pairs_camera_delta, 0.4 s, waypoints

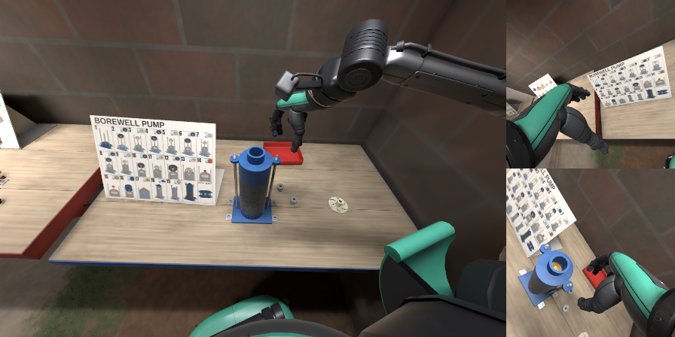R 81 -74 420, 0 69 73, -44 -65 61, 58, tips 15 10 125, 24 83 125, 6 83 125, -10 40 66, -21 39 60. L -364 -76 188, -4 69 72, 34 69 -64, 96, tips 15 12 123, 21 -106 124, 4 -106 125, -13 -107 122, -28 -104 102. Base. Head -20 40. Camera 1307, 4 -69 -72

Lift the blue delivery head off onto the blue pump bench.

R: position x=-73 y=+23 z=+2 rotation rx=-0.8 ry=+19.6 rz=+18.0 thumb thumb_x=+0 thumb_y=+0 thumb_z=+0 index index_x=+0 index_y=+1 index_z=+0 middle middle_x=+0 middle_y=-1 middle_z=+0 ring ring_x=+0 ring_y=+0 ring_z=+0 little little_x=+0 little_y=+0 little_z=+0 | L: position x=-1 y=+0 z=+0 rotation rx=+0.0 ry=+0.1 rz=-0.1 | base forward=+0 left=+0 turn_left=+0.0
